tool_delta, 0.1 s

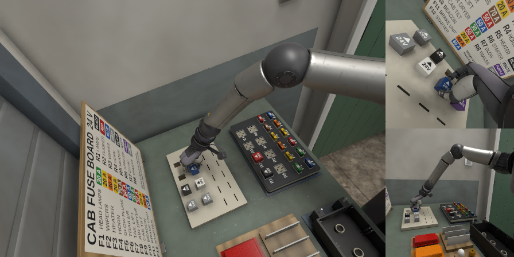R -133 694 377, 0 100 0, -94 0 -35, 14, tips 13 20 104, 13 56 105, 5 37 55, -8 34 50. Base. Camera 737, -15 77 63, 98 19 0

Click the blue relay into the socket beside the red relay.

R500501492500500500486t500507498i501492498m500500500r500501499 B500500500
